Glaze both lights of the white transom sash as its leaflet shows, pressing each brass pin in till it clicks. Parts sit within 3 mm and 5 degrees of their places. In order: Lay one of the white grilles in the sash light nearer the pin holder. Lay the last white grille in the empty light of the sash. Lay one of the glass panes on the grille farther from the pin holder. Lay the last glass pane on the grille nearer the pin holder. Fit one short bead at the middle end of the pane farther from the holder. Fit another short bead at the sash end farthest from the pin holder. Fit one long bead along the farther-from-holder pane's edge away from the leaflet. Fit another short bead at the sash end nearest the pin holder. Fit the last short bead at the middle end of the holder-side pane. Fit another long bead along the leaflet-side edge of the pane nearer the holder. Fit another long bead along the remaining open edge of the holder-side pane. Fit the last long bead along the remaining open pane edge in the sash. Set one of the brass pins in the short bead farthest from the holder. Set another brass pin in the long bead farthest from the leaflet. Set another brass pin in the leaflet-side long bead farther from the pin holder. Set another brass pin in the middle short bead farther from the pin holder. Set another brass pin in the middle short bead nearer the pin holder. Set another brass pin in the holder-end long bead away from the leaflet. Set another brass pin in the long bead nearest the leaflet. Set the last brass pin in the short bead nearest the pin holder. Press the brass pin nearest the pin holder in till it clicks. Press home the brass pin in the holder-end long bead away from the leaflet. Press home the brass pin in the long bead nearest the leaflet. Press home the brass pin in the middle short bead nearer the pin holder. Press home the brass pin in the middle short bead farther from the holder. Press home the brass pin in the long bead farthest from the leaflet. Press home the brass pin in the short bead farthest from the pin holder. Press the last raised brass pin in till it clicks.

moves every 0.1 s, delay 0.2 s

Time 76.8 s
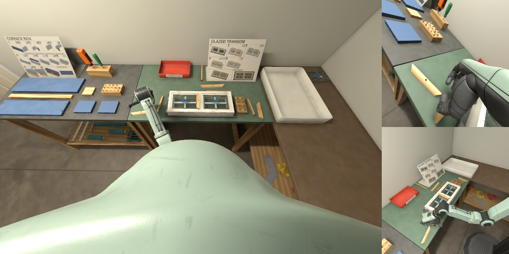C562 R416683386502600495473505596016t522532628i523581631m508553590r487548580e473650291 E500562

R485509497500506500500
R495503499
hold
hold
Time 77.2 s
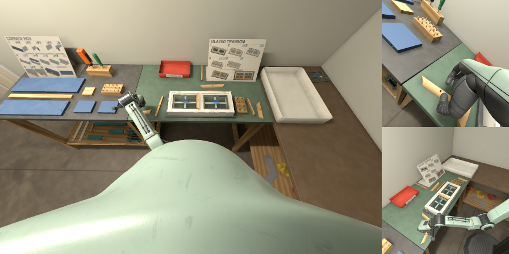C562 R410686385502600495481506598016t522532628i523581631m508553590r487548580e468648291 E500562

R501508501500501501500
R501516503501502501500
R502520502
R501519501t500501500i500498500
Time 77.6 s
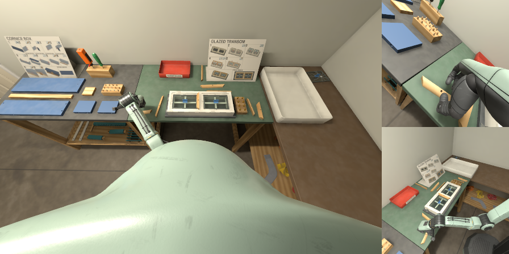C562 R410690386501600495482505598016t522532628i523581631m508553590r487548580e468648291 E500562

R500516500t500505500i500495500
R500512500
R500506500i501495500
Ri501495500
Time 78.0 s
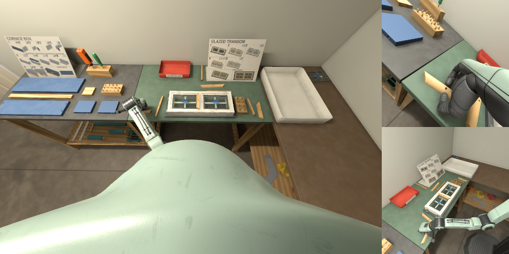C562 R410696386501600495482505598010t522536628i523577631m508553590r487548580e469649290 E500562

Rt500501500i501495500
Rt500502500i500495500
Rt500503500i500495500
Rt500498500i500499500
